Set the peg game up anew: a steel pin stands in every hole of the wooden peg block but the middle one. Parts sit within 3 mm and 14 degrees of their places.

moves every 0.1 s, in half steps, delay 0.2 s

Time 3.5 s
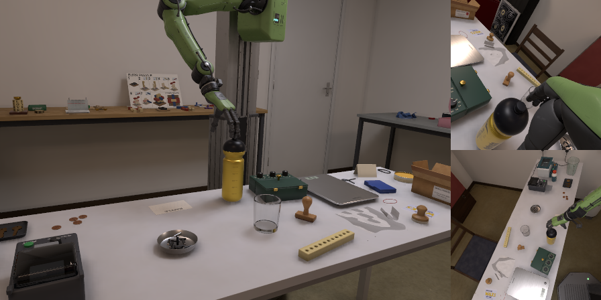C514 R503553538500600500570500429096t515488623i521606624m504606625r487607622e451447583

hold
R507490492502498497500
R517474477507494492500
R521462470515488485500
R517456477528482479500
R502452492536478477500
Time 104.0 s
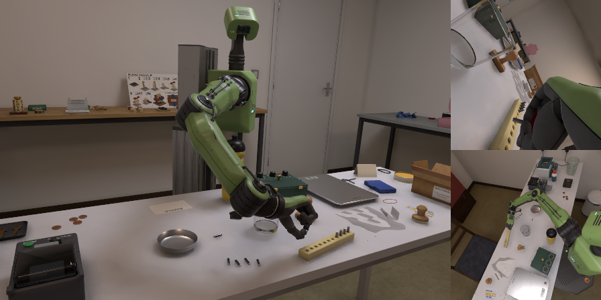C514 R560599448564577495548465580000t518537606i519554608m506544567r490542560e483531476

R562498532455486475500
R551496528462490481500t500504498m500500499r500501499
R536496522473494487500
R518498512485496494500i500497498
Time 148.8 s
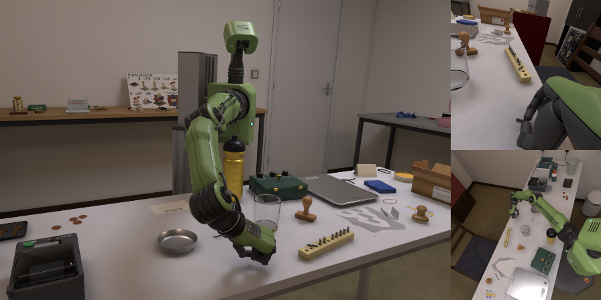C514 R525608432501593537600498502000t518537606i519554607m507544566r490542559e489537475

R550478500472462473500
R545482502471464470500t500502499i500497499r500500501
R538486505471464470500
R533488507471464470500t500503499m500501499r500500499
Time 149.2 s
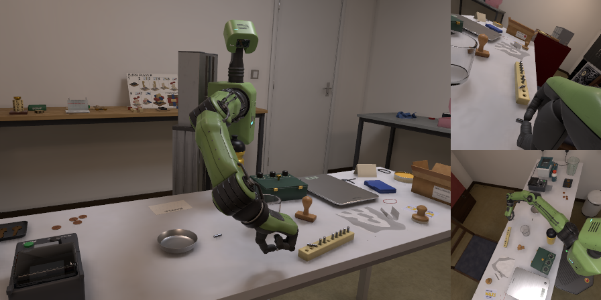C514 R537603431511598518593483532000t518537606i519554607m507544567r490542559e493533474

R532488509472466468500i501496498
R534488510472466468500m500501498r500501498
R534486510472466468500t501504499
R534484512471466470500t500504498
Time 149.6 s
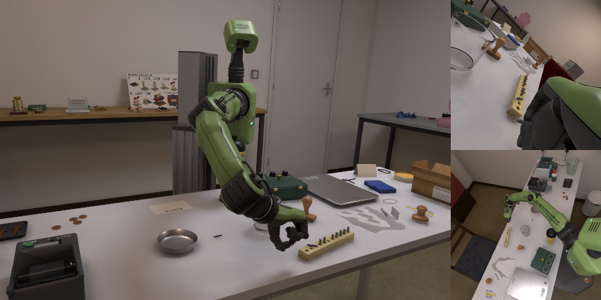C514 R545601432531595502576473559000t518537606i519554608m507544566r490542559e492532474

R533484514469466469500
R532482516469468469500t500503498r500500499
R529486518469468469500t500504498
R525490521470468467500
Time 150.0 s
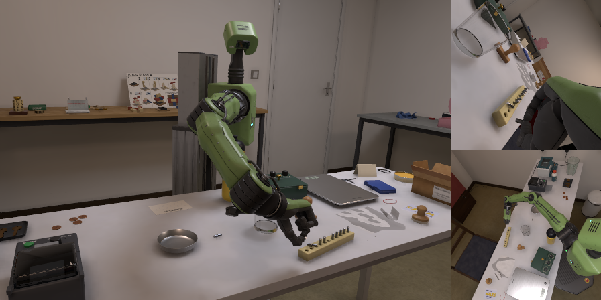C514 R554597434553585493552474582000t518537606i519554608m507545565r490543558e491533474

R520496522469470465500
R514502524470472463500
R509508525473474462500t500503499
R506510526477478462500t500502499i500498498m500500501r500499501
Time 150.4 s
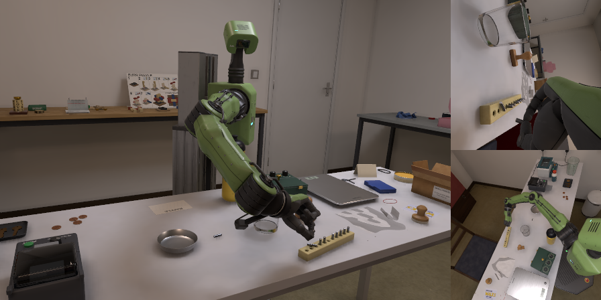C514 R559594438574567490526485595000t518537606i519554608m507545565r490543557e490534475

R504508521481482469500m500499502r500499502
R503506515485488478500
R501502510492494489500r500500502
hold
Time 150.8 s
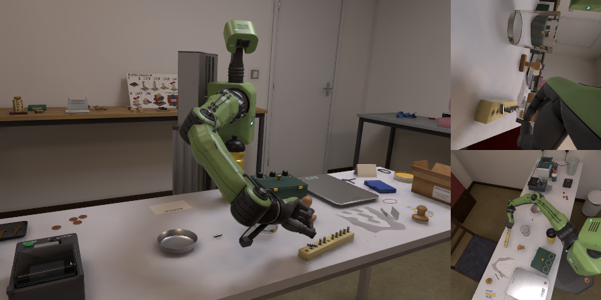C514 R561595443589544493509497600000t518537606i519554607m507544566r490542559e486539476

hold
R501512503500502500500
R501524503500506500500
R499530502500508500500
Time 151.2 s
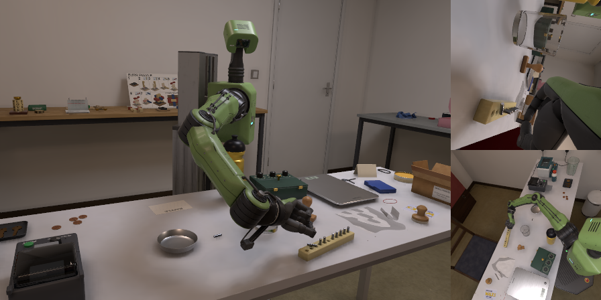C514 R562596444591542494508499600000t518537606i519554607m507544567r490542560e485541476

R499528502499508502500
R500524500499506502500
R502518501500506500500
R500514500500504500500
